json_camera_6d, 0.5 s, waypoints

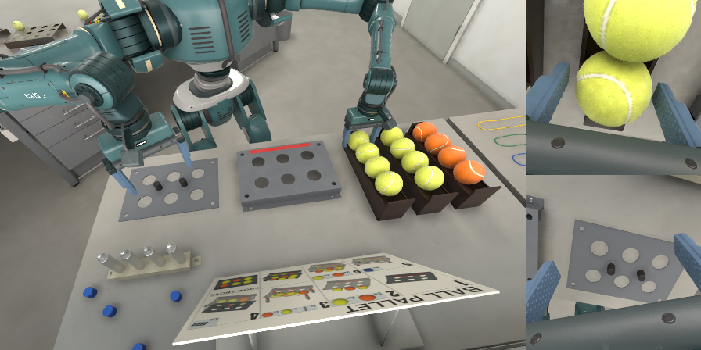R -210 -2 509, 6 62 79, -82 47 -31, 110. L 309 -110 801, 5 62 78, -99 13 -4, 80. Base. Camera 626, -6 -62 -79
{"right": {"position": [-0.210, -0.002, 0.509], "rotation": [0.566, 0.628, -0.534, -0.822, 0.475, -0.314], "gripper": 0.110}, "left": {"position": [0.309, -0.110, 0.801], "rotation": [0.129, 0.773, -0.622, -0.990, 0.134, -0.039], "gripper": 0.080}, "base": [0.000, 0.000, 0.000]}

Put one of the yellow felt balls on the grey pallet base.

{"right": {"position": [-0.210, -0.002, 0.509], "rotation": [0.566, 0.628, -0.534, -0.822, 0.475, -0.314], "gripper": 0.110}, "left": {"position": [0.309, -0.110, 0.801], "rotation": [0.130, 0.772, -0.622, -0.990, 0.134, -0.040], "gripper": 0.055}, "base": [0.000, 0.000, 0.000]}
